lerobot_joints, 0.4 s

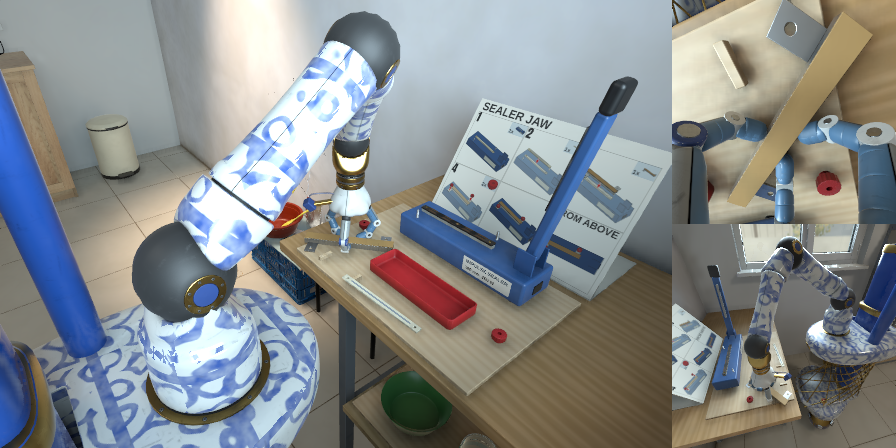R joints -2 50 37 100 -41 45 19, 481 231 770, -1 0 -100, 77 64 0, 32, tips 0 -26 132, 18 12 132, -20 13 131. Torso joints 478. Base. Camera -44 -425 1355, 50 68 -54, 80 -60 -1
{"j1.pos": -1.5, "j2.pos": 50.2, "j3.pos": 37.4, "j4.pos": 99.7, "j5.pos": -40.9, "j6.pos": 44.9, "j7.pos": 19.2, "grip.pos": 22, "thumb_x.pos": 0.0, "thumb_y.pos": -26.3, "thumb_z.pos": 132.3, "index_x.pos": 18.5, "index_y.pos": 12.0, "index_z.pos": 132.4, "middle_x.pos": -20.0, "middle_y.pos": 12.5, "middle_z.pos": 131.3, "t1.pos": 477.7, "forward.pos": 0.0, "left.pos": 0.0, "turn_left.pos": 0.0}

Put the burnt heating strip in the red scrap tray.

{"j1.pos": -1.5, "j2.pos": 50.1, "j3.pos": 37.4, "j4.pos": 99.7, "j5.pos": -40.9, "j6.pos": 44.9, "j7.pos": 19.2, "grip.pos": 31, "thumb_x.pos": 0.0, "thumb_y.pos": -29.7, "thumb_z.pos": 132.3, "index_x.pos": 26.0, "index_y.pos": 15.1, "index_z.pos": 132.4, "middle_x.pos": -25.0, "middle_y.pos": 14.8, "middle_z.pos": 132.0, "t1.pos": 477.7, "forward.pos": 0.0, "left.pos": 0.0, "turn_left.pos": 0.0}
